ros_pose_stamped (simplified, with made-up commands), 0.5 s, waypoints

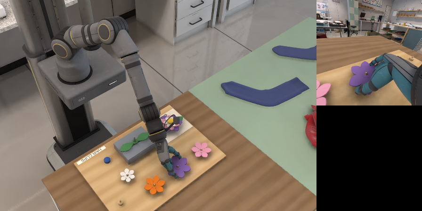R 665 60 28, 48 38 -80, 62 -78 0, 47, tips 13 -1 104, 13 81 106, 5 37 62. Base. Camera 1142 -400 1083, -53 42 -74, 63 78 -1
pose: {position: {x: 0.6647, y: 0.0595, z: 0.0283}, orientation: {x: -0.895, y: -0.311, z: -0.303, w: 0.104}}
gripper: {position: 0.0475}
thumb: {thumb_x: 0.0127, thumb_y: -0.0013, thumb_z: 0.1045}
index: {index_x: 0.0127, index_y: 0.0809, index_z: 0.1056}
middle: {middle_x: 0.0051, middle_y: 0.0367, middle_z: 0.0620}
base: {forward: 0.0000, left: 0.0000, turn_left: 0.000}

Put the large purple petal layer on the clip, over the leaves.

pose: {position: {x: 0.6653, y: 0.0599, z: 0.0375}, orientation: {x: -0.897, y: -0.311, z: -0.297, w: 0.106}}
gripper: {position: 0.0306}
thumb: {thumb_x: 0.0127, thumb_y: 0.0059, thumb_z: 0.1054}
index: {index_x: 0.0128, index_y: 0.0747, index_z: 0.1065}
middle: {middle_x: 0.0051, middle_y: 0.0367, middle_z: 0.0595}
